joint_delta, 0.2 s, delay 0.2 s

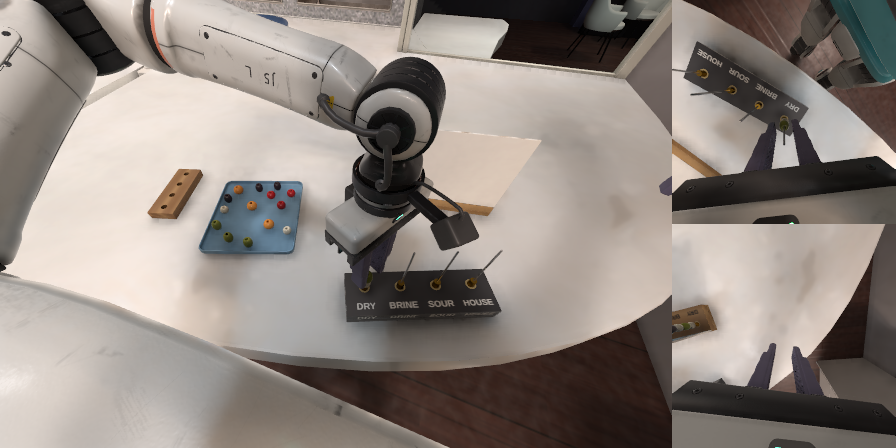R joints -66 147 60 42 115 -94 -162, 599 -395 177, 0 0 -100, -24 -97 0, 30. L joints 109 22 -100 117 -75 80 -27, 340 43 90, 0 0 -100, -87 48 0, 30. Torso joints 399. Base. Head 20 51. Camera 142 26 443, 60 22 -77, 34 -94 0

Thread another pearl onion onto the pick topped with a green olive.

L566512561465593567551500 B500500500
